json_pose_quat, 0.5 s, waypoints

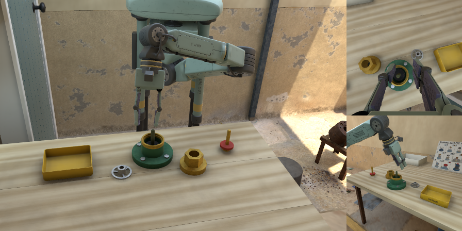R 718 -60 148, 48 -2 -88, -1 -100 2, 42. Camera 1602 6 728, -84 1 -54, -2 100 5
{"arm": {"position": [0.718, -0.060, 0.148], "rotation": [0.011, 0.969, -0.004, 0.248], "gripper": 0.042}}

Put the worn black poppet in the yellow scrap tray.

{"arm": {"position": [0.698, -0.042, 0.138], "rotation": [0.014, 0.959, -0.041, 0.278]}}
